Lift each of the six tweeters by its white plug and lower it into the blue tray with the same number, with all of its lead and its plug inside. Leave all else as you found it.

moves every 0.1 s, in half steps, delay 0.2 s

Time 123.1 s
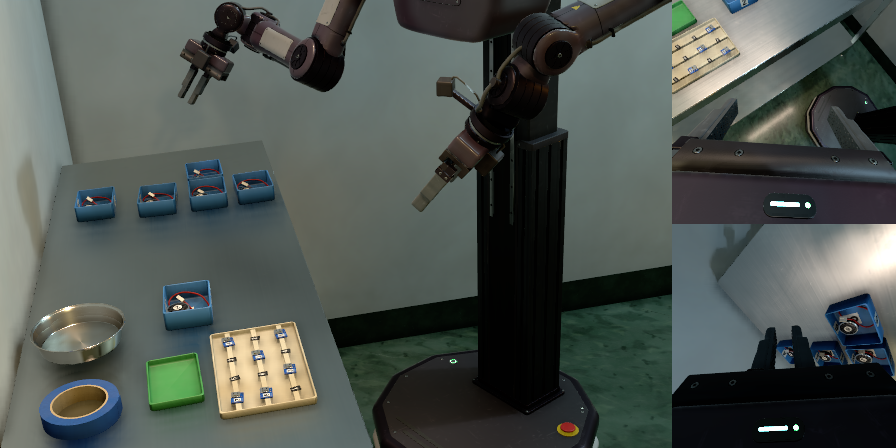C525 R403657772444582486580549465018e484626716 L530644584446579530547499588110e633560589

hold
hold
hold
hold
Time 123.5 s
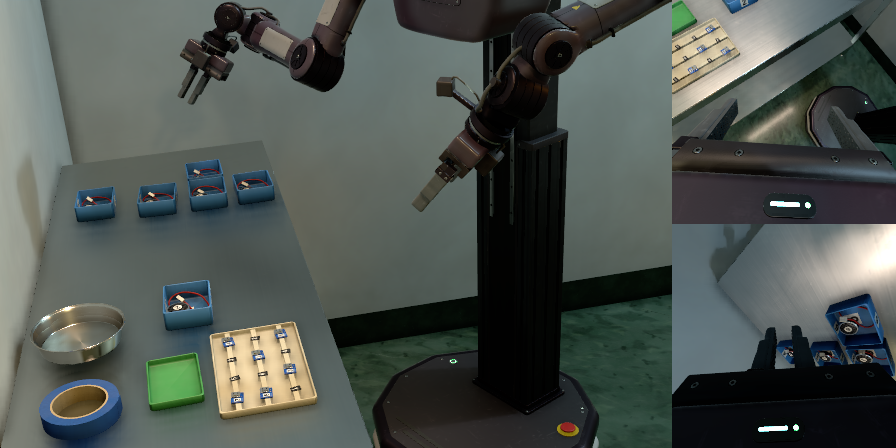C525 R403657772444582486580549465018e484626716 L530644584446579529547499588110e633560589

hold
hold
hold
hold
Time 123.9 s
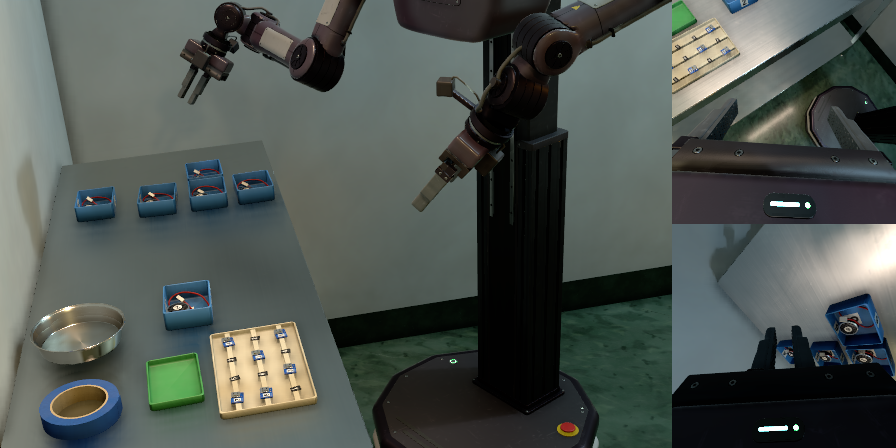C525 R403657772444582486580549465018e484626716 L530644584446579529547499588110e633560589

done
